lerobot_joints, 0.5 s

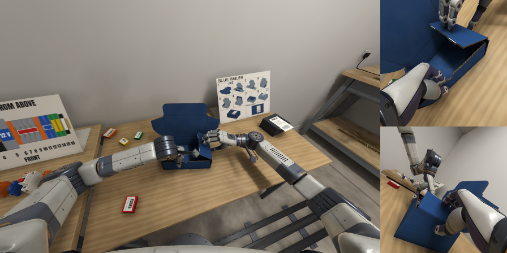R joints 31 39 -42 82 140 -62 -96, 511 -91 96, 5 79 -62, 3 62 79, 57, tips 15 8 125, 21 78 125, 4 81 125, -13 77 121, -27 79 109. L joints 48 32 -70 118 35 -90 66, 436 51 47, -23 0 -97, -96 17 22, 0, tips 15 -42 124, 21 -55 125, 5 -53 124, -13 -48 122, -27 -51 110. Torso joints 681. Base. Head 0 45. Camera 130 -1 615, 71 0 -71, 0 -100 0
{"right_j1.pos": 30.5, "right_j2.pos": 39.2, "right_j3.pos": -42.2, "right_j4.pos": 81.5, "right_j5.pos": 139.8, "right_j6.pos": -61.8, "right_j7.pos": -95.5, "right_grip.pos": 59, "right_thumb_x.pos": 14.9, "right_thumb_y.pos": 7.6, "right_thumb_z.pos": 124.8, "right_index_x.pos": 21.3, "right_index_y.pos": 78.2, "right_index_z.pos": 125.5, "right_middle_x.pos": 4.2, "right_middle_y.pos": 81.1, "right_middle_z.pos": 125.2, "right_ring_x.pos": -12.8, "right_ring_y.pos": 77.5, "right_ring_z.pos": 121.4, "right_little_x.pos": -27.5, "right_little_y.pos": 79.4, "right_little_z.pos": 109.3, "left_j1.pos": 47.6, "left_j2.pos": 31.6, "left_j3.pos": -70.1, "left_j4.pos": 118.5, "left_j5.pos": 35.0, "left_j6.pos": -90.2, "left_j7.pos": 65.8, "left_grip.pos": 0, "left_thumb_x.pos": 15.3, "left_thumb_y.pos": -41.6, "left_thumb_z.pos": 124.1, "left_index_x.pos": 21.0, "left_index_y.pos": -54.7, "left_index_z.pos": 125.2, "left_middle_x.pos": 4.9, "left_middle_y.pos": -52.5, "left_middle_z.pos": 124.4, "left_ring_x.pos": -12.5, "left_ring_y.pos": -48.4, "left_ring_z.pos": 121.5, "left_little_x.pos": -27.3, "left_little_y.pos": -51.2, "left_little_z.pos": 109.6, "t1.pos": 681.3, "forward.pos": 0.0, "left.pos": 0.0, "turn_left.pos": 0.0, "pan.pos": -0.1, "tilt.pos": 45.0}

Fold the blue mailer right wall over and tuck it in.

{"right_j1.pos": 38.8, "right_j2.pos": 42.0, "right_j3.pos": -51.3, "right_j4.pos": 86.3, "right_j5.pos": 126.0, "right_j6.pos": -56.9, "right_j7.pos": -82.3, "right_grip.pos": 40, "right_thumb_x.pos": 15.3, "right_thumb_y.pos": 18.2, "right_thumb_z.pos": 124.1, "right_index_x.pos": 21.3, "right_index_y.pos": 68.4, "right_index_z.pos": 124.9, "right_middle_x.pos": 4.3, "right_middle_y.pos": 72.2, "right_middle_z.pos": 124.6, "right_ring_x.pos": -12.8, "right_ring_y.pos": 68.0, "right_ring_z.pos": 121.4, "right_little_x.pos": -27.4, "right_little_y.pos": 69.8, "right_little_z.pos": 109.3, "left_j1.pos": 47.2, "left_j2.pos": 31.8, "left_j3.pos": -70.3, "left_j4.pos": 117.8, "left_j5.pos": 35.2, "left_j6.pos": -89.6, "left_j7.pos": 65.5, "left_grip.pos": 0, "left_thumb_x.pos": 13.3, "left_thumb_y.pos": -78.6, "left_thumb_z.pos": 103.1, "left_index_x.pos": 19.0, "left_index_y.pos": -30.9, "left_index_z.pos": 113.2, "left_middle_x.pos": 4.9, "left_middle_y.pos": -47.5, "left_middle_z.pos": 122.3, "left_ring_x.pos": -11.2, "left_ring_y.pos": -43.5, "left_ring_z.pos": 119.1, "left_little_x.pos": -27.2, "left_little_y.pos": -51.2, "left_little_z.pos": 109.6, "t1.pos": 680.8, "forward.pos": 0.0, "left.pos": 0.1, "turn_left.pos": 0.0, "pan.pos": -0.1, "tilt.pos": 45.0}
